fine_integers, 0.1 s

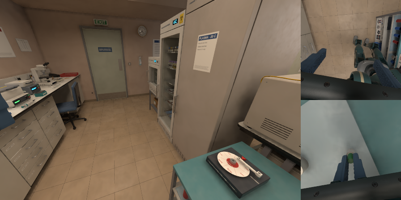R -140 -755 47, 0 0 -100, -100 -6 0, 12. L 260 290 553, 0 0 -100, 0 -100 0, 110. Base. Camera 122 -1 649, 91 -1 -41, -1 -100 0
-14039,-75477,4742,22846,-21489,-7,1245,25961,28996,55309,31412,3,19,11000,0,0,0

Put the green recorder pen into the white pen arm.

-14037,-75477,5145,22847,-21488,-7,734,25960,28998,55311,31410,-2,19,11000,-14,-4,-1
